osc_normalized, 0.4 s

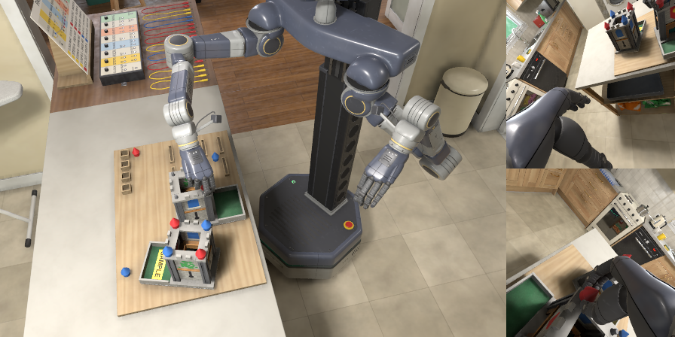R 569 42 198, 8 3 -100, 25 97 4, 14, tips 15 32 124, 24 62 125, 6 60 125, -11 43 56, -22 42 51. L 275 411 279, 0 0 -100, -100 0 0, 96, tips 15 12 123, 21 -106 124, 4 -106 125, -13 -107 122, -28 -104 102. Base. Camera 970 745 1219, -41 -49 -77, -74 67 -3

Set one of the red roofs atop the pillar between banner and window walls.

[-0.001, -0.005, -0.030, 0.006, 0.012, 0.000, 1.00, -0.001, -0.009, 0.003, 0.000, 0.000, 0.000, 0.000, 0.000, 0.000, 0.000, 0.000, 0.000, 0.000, 0.000, 0.000, 0.000, 0.000, 0.000, 0.000, 0.000, 0.000, -1.00, 0.000, 0.000, 0.000, 0.000, 0.000, 0.000, 0.000, 0.000, 0.000, 0.000, 0.000, 0.000, 0.000, 0.000, 0.000, 0.000, 0.000, 0.000]
